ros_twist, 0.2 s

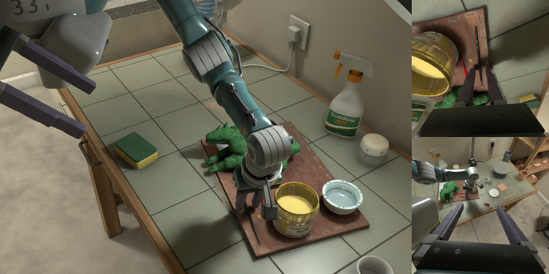R 284 -10 386, 33 67 -66, 89 -46 -3, 80. L 293 272 35, -29 10 -95, -32 -95 0, 24. Camera 729 -96 690, -65 40 -64, 52 85 0

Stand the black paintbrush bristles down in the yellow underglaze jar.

right_twist: {linear: {x: 0.000, y: 0.000, z: 0.000}, angular: {x: 0.00, y: 0.00, z: 0.00}}
right_gripper: {position: 0.080}
left_twist: {linear: {x: 0.001, y: 0.000, z: -0.021}, angular: {x: -0.04, y: 0.03, z: 0.00}}
left_gripper: {position: 0.024}
